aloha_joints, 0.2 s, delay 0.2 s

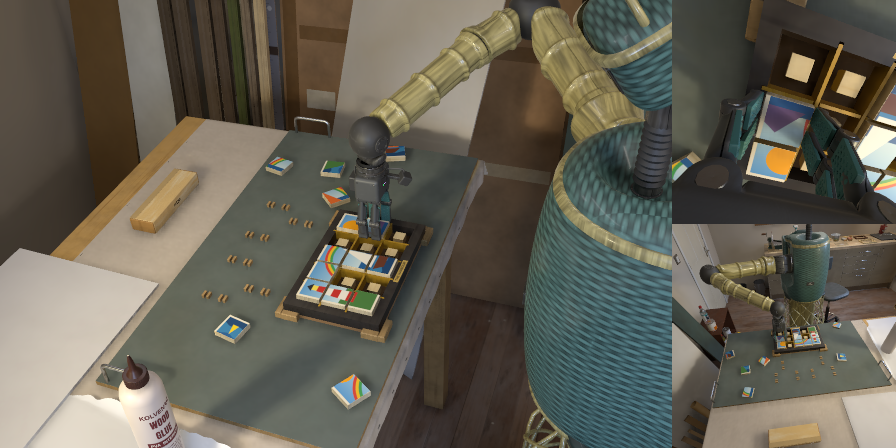R joints 110 62 60 126 -89 -75 -119, 584 -275 983, -1 0 -100, -1 100 0, 57. Torso joints 717. Base. Camera 86 961 2073, 34 -70 -63, -92 -38 -8
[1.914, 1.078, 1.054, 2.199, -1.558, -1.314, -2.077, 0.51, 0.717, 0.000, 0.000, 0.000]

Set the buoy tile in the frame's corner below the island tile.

[1.923, 1.075, 1.057, 2.200, -1.549, -1.320, -2.076, 0.60, 0.717, 0.000, 0.000, 0.000]
